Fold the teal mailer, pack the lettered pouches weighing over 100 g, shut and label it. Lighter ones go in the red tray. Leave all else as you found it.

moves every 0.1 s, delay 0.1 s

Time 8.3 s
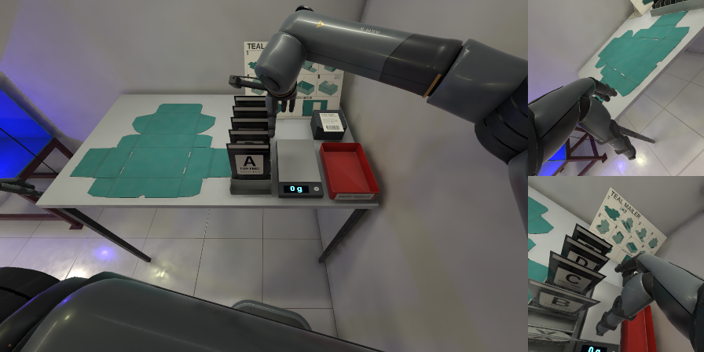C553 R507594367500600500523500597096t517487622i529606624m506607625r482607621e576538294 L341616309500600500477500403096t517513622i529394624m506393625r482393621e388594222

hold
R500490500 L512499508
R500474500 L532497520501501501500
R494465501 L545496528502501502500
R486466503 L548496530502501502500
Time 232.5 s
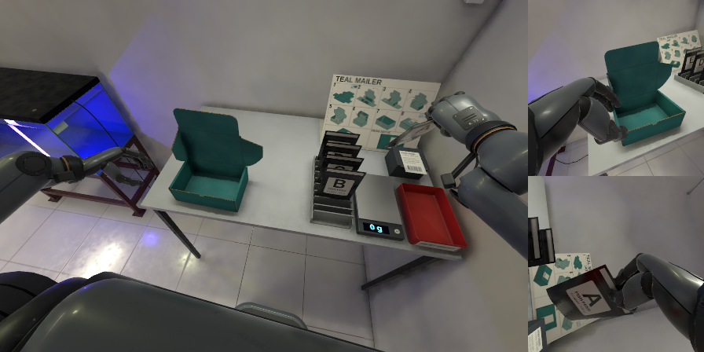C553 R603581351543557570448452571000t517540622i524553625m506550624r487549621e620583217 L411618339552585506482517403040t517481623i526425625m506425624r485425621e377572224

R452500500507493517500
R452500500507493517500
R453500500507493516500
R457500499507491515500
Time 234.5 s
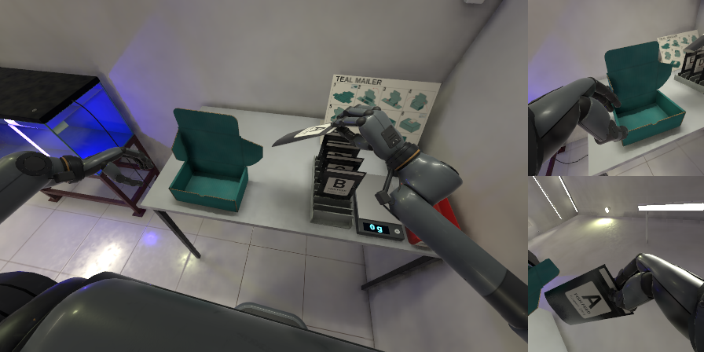C553 R542583346448541575460411521000t517540622i524553625m506551624r487549620e613596226 L411618339552585506482517403040t517481623i526425625m506425624r485425621e377572224

R475505495503481506500
R474505496503482505500
R473506497503482505500
R471507499503481505500
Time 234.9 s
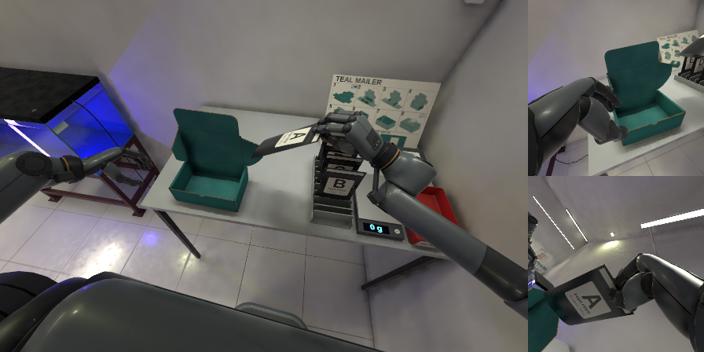C553 R530585344427533559463407506000t517540622i524553625m506551624r487549620e615591237 L411618339552585506482517403040t517481623i526425625m506425624r485425621e377572224

R470507501503481505500
R469507503503481505500t504532483m500490495
R466507505502483504500
R461509507500492499500
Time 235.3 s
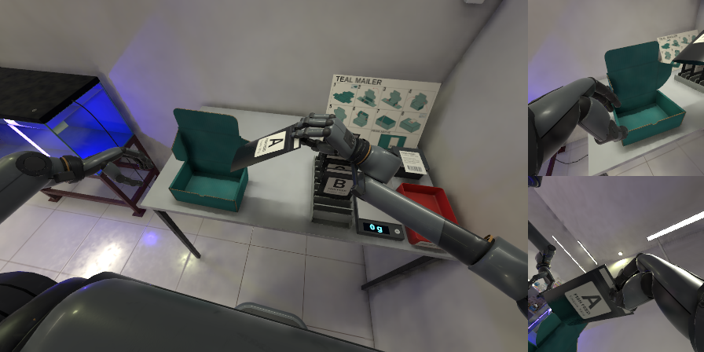C553 R517588344411525537471405492000t517540622i524553625m506551624r487549620e609590252 L411618339552585506482517403040t517481623i526425625m506425624r485425621e377572224

R455511507498501494500
R451514507497506491500
R449516508497507490500
R449519510497508491500
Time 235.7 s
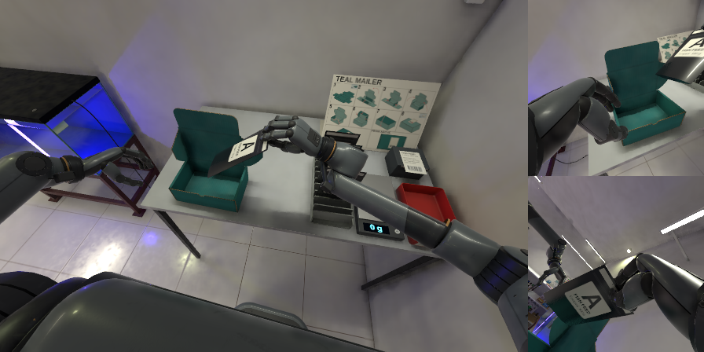C553 R497594347413533536462407495000t517540622i524553625m506551624r487549620e601593263 L411618339552585506482517403040t517481623i526425625m506425624r485425621e377572224

R450521511498508491500
R451525510497508490500
R453528510497508490500
R458531509497509490500
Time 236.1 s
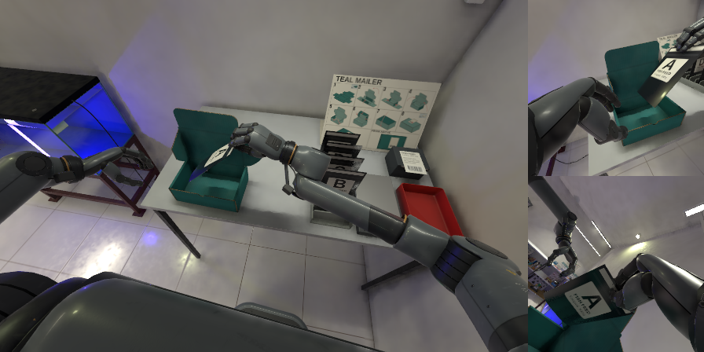C553 R476604352423546543450414504000t517540622i524553625m506551624r487549620e588599269 L411618339552585506482517403040t517481623i526425625m506425624r485425621e377572224

R465535509497509490500
R477541509498507493500
R488546509499504496500
R495549509499502499500
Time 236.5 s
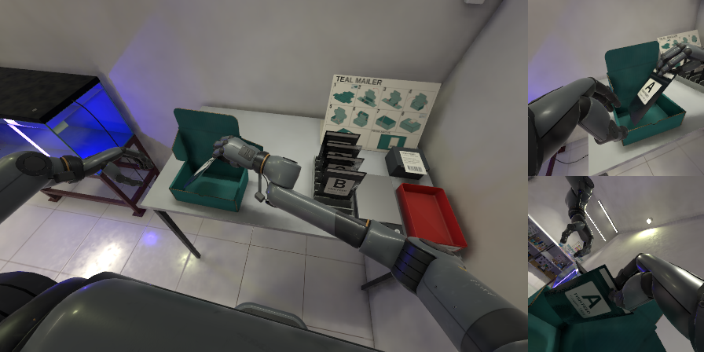C553 R463621357433557549441420512000t517540622i524553625m506551624r487549620e573605272 L412618339552585506482517403040t517481623i526425625m506425624r485425621e377572224

R498548507500501502500
R500541504501501503500
R501533501501501504500
R502525500501500505500
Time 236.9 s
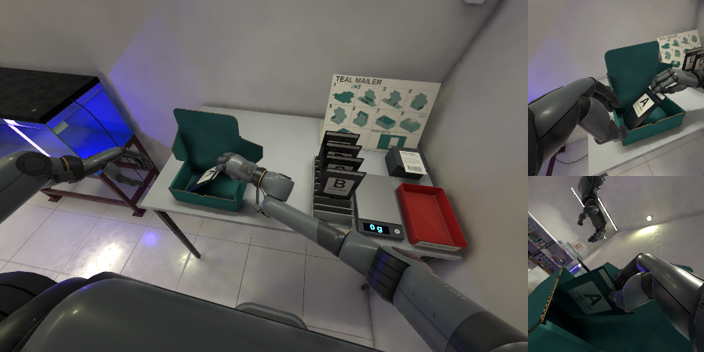C553 R461639359432554550443419512000t517540622i524552625m506551624r487549620e562610269 L411618339552585506482517403040t517481623i526425625m506425624r485425621e377572224

R503518499501500505500
R502509500
hold
R500500500
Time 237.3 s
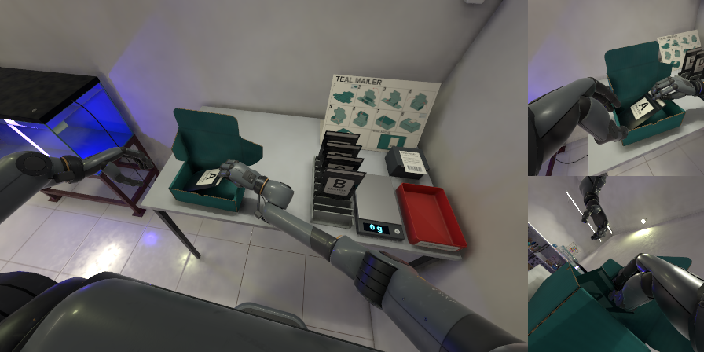C553 R462645359429550550448415511000t517540622i524552625m506550624r487548620e556612268 L411618339552585506482517403040t517481623i526425625m506425624r485425621e377572224

hold
R500500500t503525488i499482491m500493496r500497499
R499499500499500496500t501509497i500494498m500497499r500499500
R497497500498500492500t500499500i500501500m500501500r500501500
R497496500497500490500t500499500i500502500r500502500
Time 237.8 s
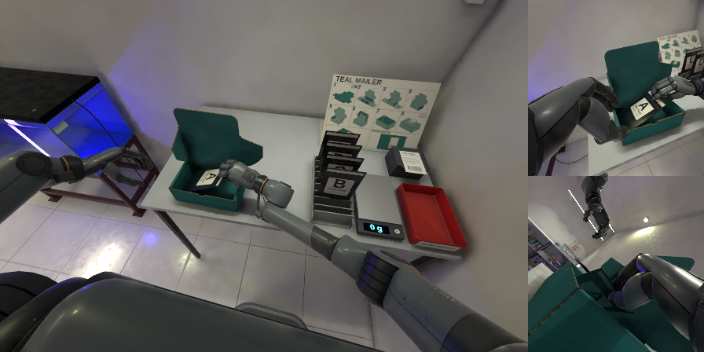C553 R462646359431552550446417512000t517539623i524552625m506550624r487548620e557611268 L411618339552585506482517403040t517481623i526425625m506425624r485425621e377572224

R499497500497500489500t500501500i500501500r500500499
R500498500497500487500t500501499i500501500m500501500r500501500
R501499500497500485500t500499499i500503500m500503500r500503500
R502500500497500484500t500492500i501510500m500514501r499511500
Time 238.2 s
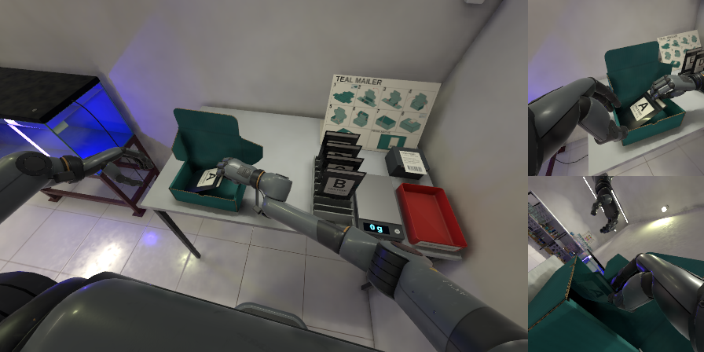C553 R461645359441565548433427515000t517536623i524554625m506552624r487550620e562608271 L411618339552585506482517403040t517481623i526425625m506425624r485425621e377572224

R504501500497500484500t500496500i500504500m500507500r499507500
R504502500496500483500t500491500i501507500m500508500r499510501
R504503500496500483500i500503500m500502500
R503504500496500482500t500488500i501508500m500508500r499510501
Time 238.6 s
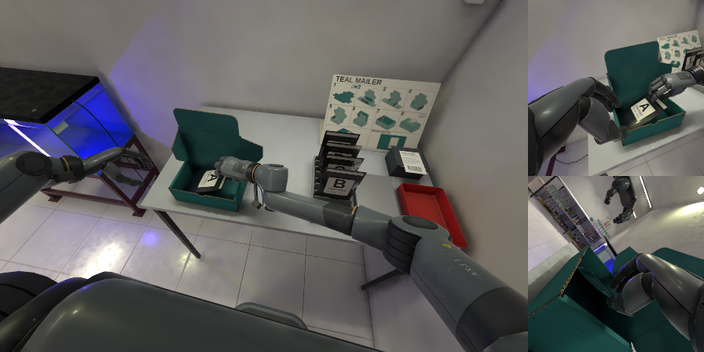C553 R463646359458580544417447518015t517530623i525561625m506562625r486559620e568598280 L411618339552585506482517403040t517481623i526425625m506425624r485425621e377572224

R503505500496500481500t500493500i500504500m500503500r500504500
R502503501496500481500t500489500i501508500m500507500r499508500
R501501500496500481500t500496500i500504500m500504500r500504500
R501495500496500481500t500500501i500505500m500505500r500505500
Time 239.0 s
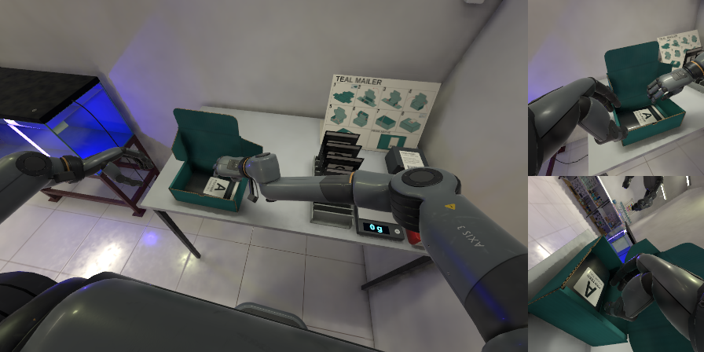C553 R465650358485591538405475520036t517517623i526570625m506569625r485569621e565578292 L411618339552585506482517403040t517481623i526425625m506425624r485425621e377572224

R501487500496502482500t500505501i500502500
R503474495497509488500
R506465488499515494500i500499500m500499500
R510463485501517498500m500499500
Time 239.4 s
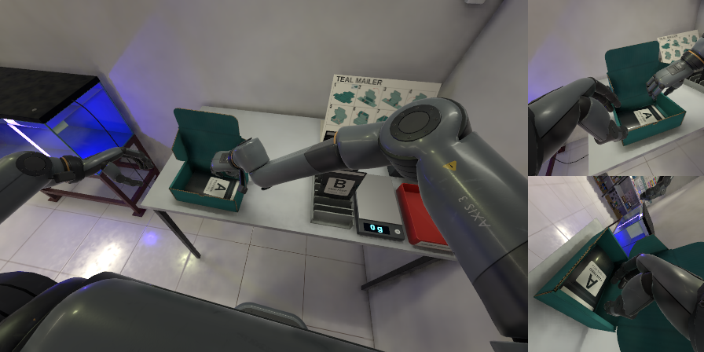C553 R467643356508594533404497530036t517520624i526572625m506573625r485573621e553551299 L412618339552585505482517403040t517481623i526425625m506425624r485425621e378572224

R513468486503515500500t500501500r500499500e516477498
R518480490509508502500
R522490494515501503500t500501500
R528496496517498504500
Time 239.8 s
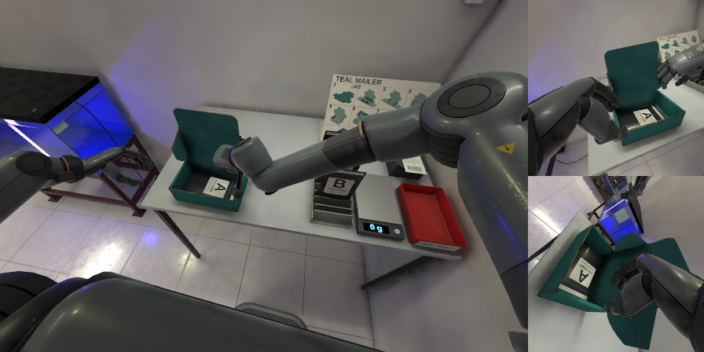C553 R474631352513591540411493545034t517521624i526571625m506572625r485572621e562543298 L412618339552585506482517403040t517481623i526425625m506425624r485425621e377572225

R532497497518497505500m500499500r500499500
R535499497519497505500
R536500498519497505500t500501500i500499500e544533478
R536500498519498505500e540530475
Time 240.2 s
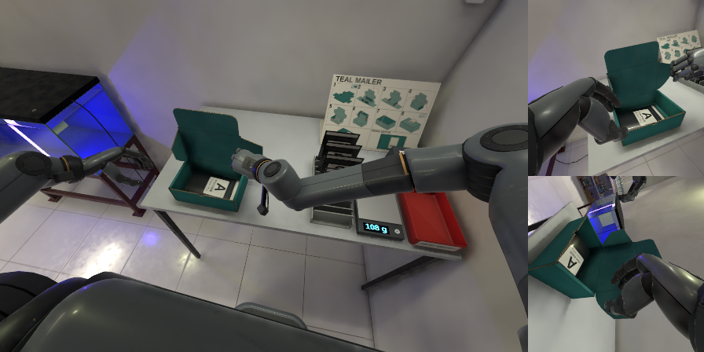C553 R485629351506579561411477539033t517522624i526571625m506571625r485571621e582556293 L411618339552585506482517403040t517481623i526425625m506425624r485425621e377572224

R535500498519498504500
R532500497519497504500
R529500497519498504500
R524498497516501504500
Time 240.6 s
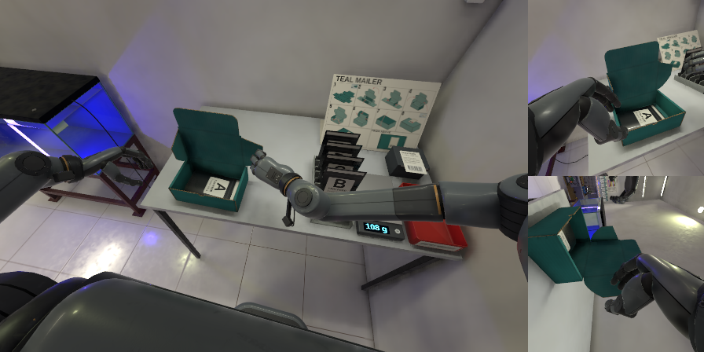C553 R501627351498557582412460526032t517523624i526570625m506571625r485571621e597567282 L411618339552585506482517403040t517481623i526425625m506425624r485425621e377572224

R517494497512505503500
R511488495507511501500
R507482493503517501500e498508498
R505476492502519501500e494507502
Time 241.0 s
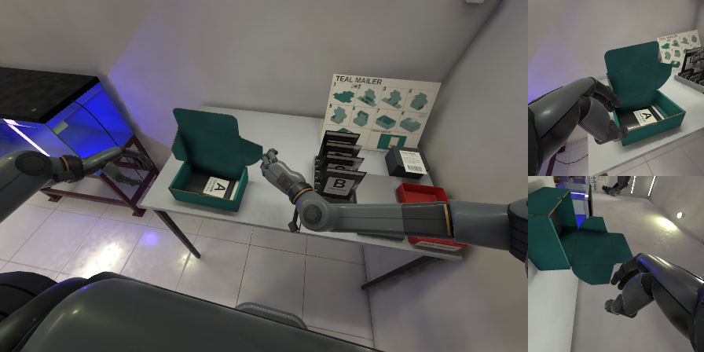C553 R508622349507544590417452529032t517523624i526570625m506571625r485571621e602573275 L411618339552585506482517403040t517481623i526425625m506425624r485425621e377572224

R503472490501520500500e491508505
R503470489500520500500
R502470489500520501500
R503471490501520501500
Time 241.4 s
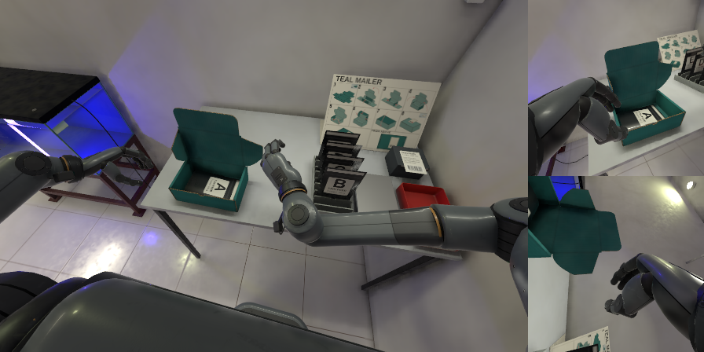C553 R510612346528544586428451549031t517523624i526570625m506571625r485571621e599576277 L411618339552585506482517403040t517481623i526425625m506425624r485425621e377572224

R503474491501520500500e476511512
R505480492500520500500
R506485494499519501500
R510492496496517504500
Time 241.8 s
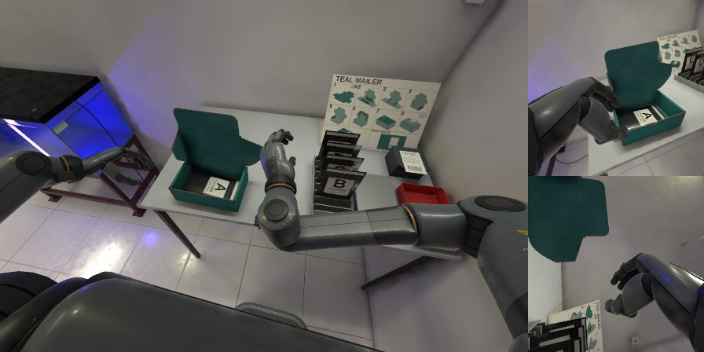C553 R513600341553544572448450569031t517523624i526570625m506571625r485571621e591581281 L411618339552585506482517403040t517481623i526425625m506425624r485425621e377572224

R513496499492514507500
R518498500489512509500
R521499501488511511500
R524501501488510511500e509505491
